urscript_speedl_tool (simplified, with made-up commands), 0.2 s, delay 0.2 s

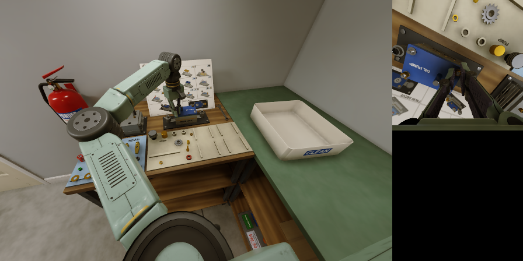R -105 418 568, 0 100 0, -78 0 -63, 11. Camera 512, 0 70 71, 100 0 0

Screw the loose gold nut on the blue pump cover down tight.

speedl(in_tool([0.000, 0.002, 0.000, 0.00, 0.00, 0.00]), a=5)
rq_move(198)
